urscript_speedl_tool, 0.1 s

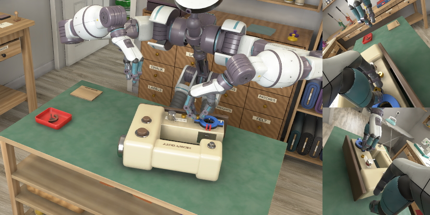R -66 669 1331, -1 100 0, 62 0 -79, 5, tips 22 40 153, 24 77 155, 9 54 93. L 205 737 1194, -2 100 0, 99 2 -13, 8, tips 22 -44 153, 34 -71 154, 9 -72 154. Base. Camera 874, 4 52 86, 100 -8 0

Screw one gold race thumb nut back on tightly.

speedl(in_tool([0.000, 0.000, 0.000, 0.00, 0.00, 0.00]), a=5) # right
rq_move(244) # right
set_thumb([0.000, 0.000, 0.000]) # right
set_index([0.000, 0.000, 0.000]) # right
set_middle([0.000, 0.000, 0.000]) # right
speedl(in_tool([0.000, 0.000, 0.000, 0.00, 0.00, 1.60]), a=5) # left
rq_move(255) # left
set_thumb([-0.003, -0.009, 0.000]) # left
set_index([0.001, 0.011, 0.000]) # left
set_middle([-0.002, 0.017, -0.007]) # left
set_base([0.000, 0.000, 0.00])
